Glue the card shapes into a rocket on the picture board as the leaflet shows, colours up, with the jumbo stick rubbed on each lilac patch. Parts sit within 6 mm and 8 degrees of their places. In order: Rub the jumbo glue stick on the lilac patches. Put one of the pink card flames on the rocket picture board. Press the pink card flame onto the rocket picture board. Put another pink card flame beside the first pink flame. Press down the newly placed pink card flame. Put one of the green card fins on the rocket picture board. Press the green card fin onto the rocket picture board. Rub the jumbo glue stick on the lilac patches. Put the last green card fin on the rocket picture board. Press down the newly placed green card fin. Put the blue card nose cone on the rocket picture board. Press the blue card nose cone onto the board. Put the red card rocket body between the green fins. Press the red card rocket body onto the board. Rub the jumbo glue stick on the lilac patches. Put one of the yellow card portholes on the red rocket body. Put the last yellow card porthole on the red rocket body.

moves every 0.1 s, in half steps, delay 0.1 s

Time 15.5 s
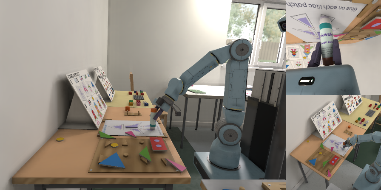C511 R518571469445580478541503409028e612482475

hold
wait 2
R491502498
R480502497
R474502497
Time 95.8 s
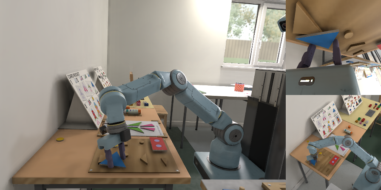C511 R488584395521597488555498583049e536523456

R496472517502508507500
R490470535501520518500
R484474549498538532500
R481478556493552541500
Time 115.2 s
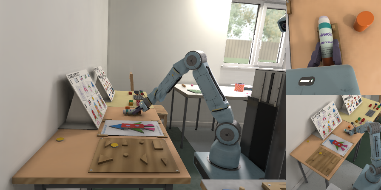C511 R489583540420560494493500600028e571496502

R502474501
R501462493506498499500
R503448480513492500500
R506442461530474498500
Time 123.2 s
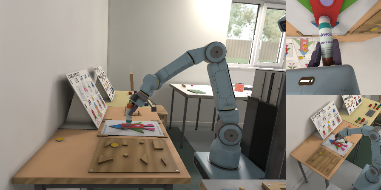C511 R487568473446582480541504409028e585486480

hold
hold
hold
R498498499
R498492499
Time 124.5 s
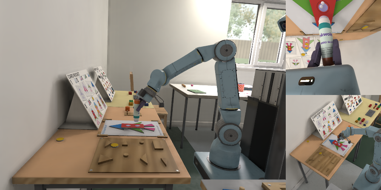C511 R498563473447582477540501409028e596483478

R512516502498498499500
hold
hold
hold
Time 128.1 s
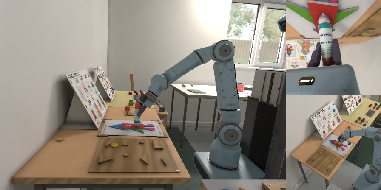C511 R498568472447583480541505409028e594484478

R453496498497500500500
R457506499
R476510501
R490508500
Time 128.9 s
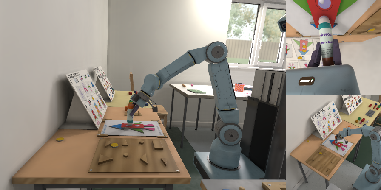C511 R489568473447582479541504409028e586486480

R486502489
R497502485
R511502486
R517502495501500498500
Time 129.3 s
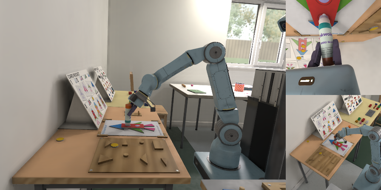C511 R486568471447582480541504409028e584486479

R514502508
R502502517
R492502514502500501500
R484502500
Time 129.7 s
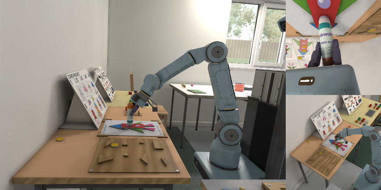C511 R489568473447582480541504409028e586486479

R485502490
R489502488
hold
hold
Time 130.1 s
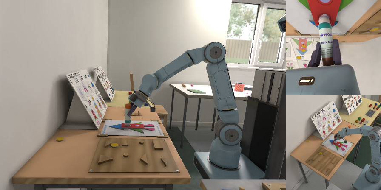C511 R486568472447582481541505409028e584487479

hold
R500498500
R500492500
R498480499
R503472500
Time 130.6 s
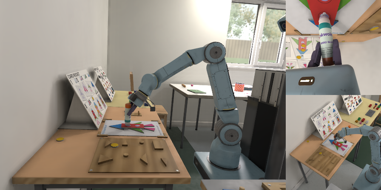C511 R486567472447582481541505409028e584487479

R519466502498500499500
R539468506496500499500
R558488508493500499500
R565510509493500499500
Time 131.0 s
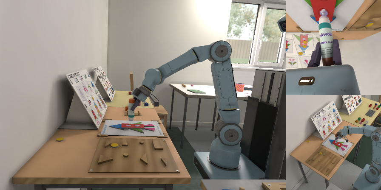C511 R491561472447582479541503409028e591485478

R549522506
R527522504498500499500
R512514502498500499500
R504506501
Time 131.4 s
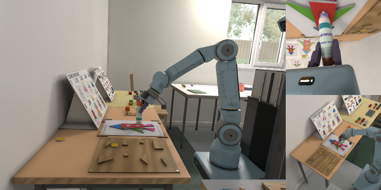C511 R500565474447582477541500409028e598483478

hold
hold
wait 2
R503504500
R504508498502500501500
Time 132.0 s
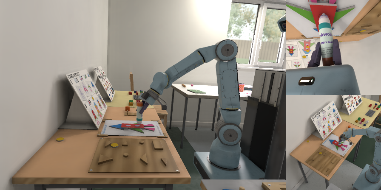C511 R501565474447582476541500409028e598483478

R503508500
R503506500
R500508500
R500506500
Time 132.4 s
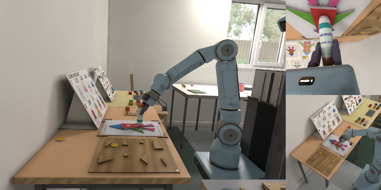C511 R501567474447581477541501409028e598483478

R500506500
R500506500
R500506500
R500500500
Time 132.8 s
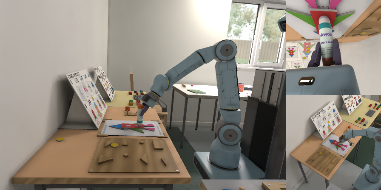C511 R501568474447581477541501409028e597483478

hold
hold
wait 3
R492500507
R484502510502500501500
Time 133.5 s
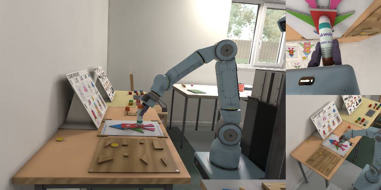C511 R501568474447581477541501409028e597483478

R482502501
R486502489
R498502483
R510502485500500500500
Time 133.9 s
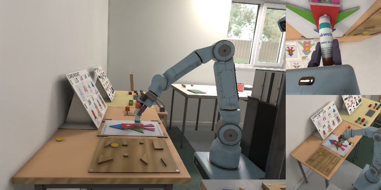C511 R498568474446581478541502409028e594484479

R515502497
R514502508
R503502515501500498500
R490502515503500500500
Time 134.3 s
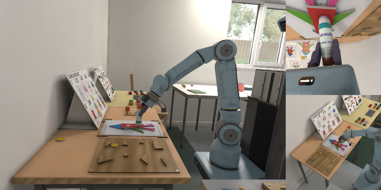C511 R500568473446581477541502409028e596483478

R485502503
R485500490
R489494488
R491486495
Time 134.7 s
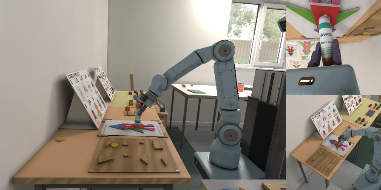C511 R498568473446582478541503409028e594484479

R474486500
R453494498497500500500
R457506499
R477510500497500500500
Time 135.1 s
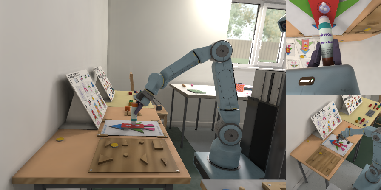C511 R492566473446581478541502409028e590485479

R491510498
R496508502
R493504505
R487502510
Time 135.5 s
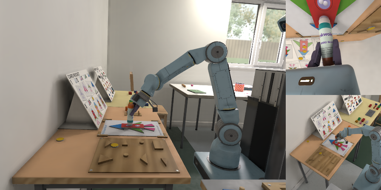C511 R489568473446581477541501409028e587486480

R483502502
R485502490503500500500
R498502483
R513502484
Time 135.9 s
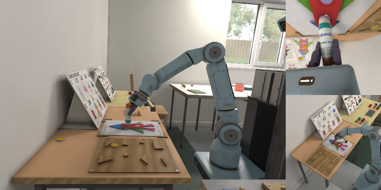C511 R486568473446581477541502409028e584487480

R517502495
R514502508
R503502515
R490502512501500498500
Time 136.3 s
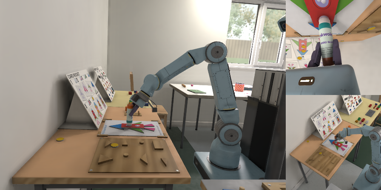C511 R488568472446581478541502409028e586486480

R483502502503500500500
R485502490
R490502490
hold
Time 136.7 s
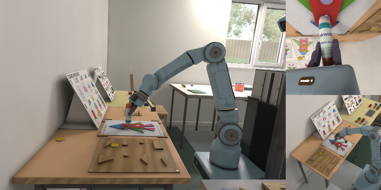C511 R486568473446582479541503409028e584487480

hold
R498492499
R499480502
R500472513496508499500
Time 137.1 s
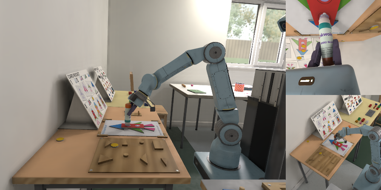C511 R486567472447582478541503409028e584487479

R502472527491518498500
R502480540478536495500
R501490552465554495500
R502498558457568493500
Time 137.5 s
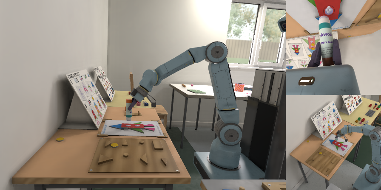C511 R486562479444581480522491403028e587486479

R504502559452574492500
R502504558448574492500
R502506558447574493500
R503510557445574495500
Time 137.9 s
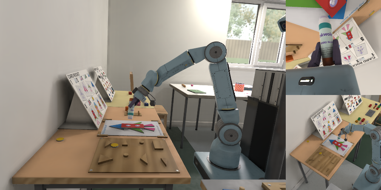C511 R486563492439577482469456416028e587486481

R503510557445572495500
R502510555444570496500
R502510555441572496500
R503512557441570496500
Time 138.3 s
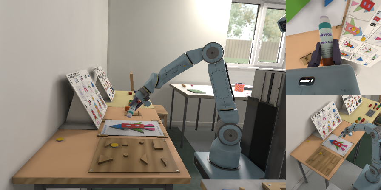C511 R487565504433573486434432469028e586486484

R503514557440568498500
R502514555437566498500
R503514554436566500500
R503514557436566500500
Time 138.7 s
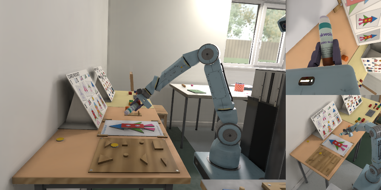C511 R487568516428568489433435537028e583488487

R503518557435562501500
R502520561433562503500
R504520559433560503500
R503522557439554502500
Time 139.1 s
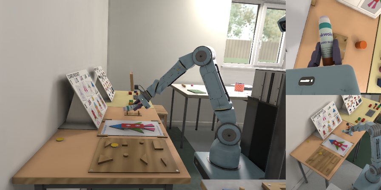C511 R488572529422563492465467588028e578490492

R503524551449544503500
R503524541466530501500
R503524528484514500500
R502526514494504501500
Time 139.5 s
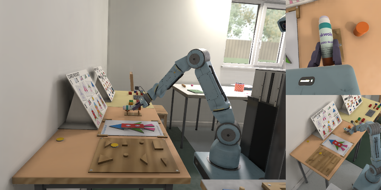C511 R489578539420559494492499600028e572494498

R499528504
R498524499500500500500
R500518500
R501510498
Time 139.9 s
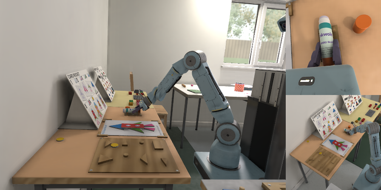C511 R488582540420559494493500600028e570496500

R500506500
hold
hold
R500502500500500500516
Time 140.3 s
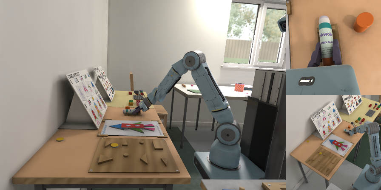C511 R488583540420559494493500600028e569496500

hold
hold
hold
R499496502
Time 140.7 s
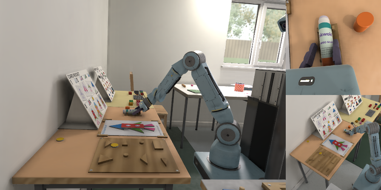C511 R488584540420559494493500600044e569496500

R497492503
R498482506
R499470504
R499462489
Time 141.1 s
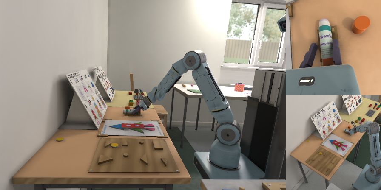C511 R488581541420559494493500600044e570496500

R496458463
R490462433503498497500
R486468402503494493500
R484478382503492490500
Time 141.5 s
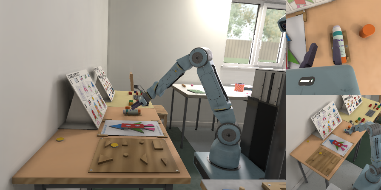C511 R487573530421561494491499600044e575492494

R484484377502492488500
R484492377503492487500
R484494377504492488500
R484496377504492488500
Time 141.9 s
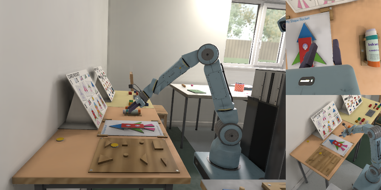C511 R483570504427568490485498599044e581488483

R483498374502492488500
R482500375502490488500
R485502378502490488500
R485504375502490488500
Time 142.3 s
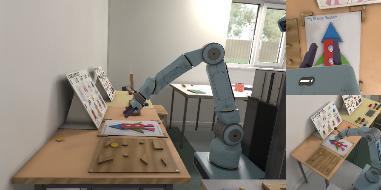C511 R480570477434574487478497598044e581487474

R485506375500492487500
R482508378502492488500
R484510377502490488500
R486512383500492490500
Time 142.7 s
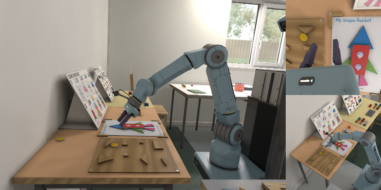C511 R477571450442580484471498596044e578490459

R487514398501494493500
R490514420499496494500
R493516448500498497500
R497514472
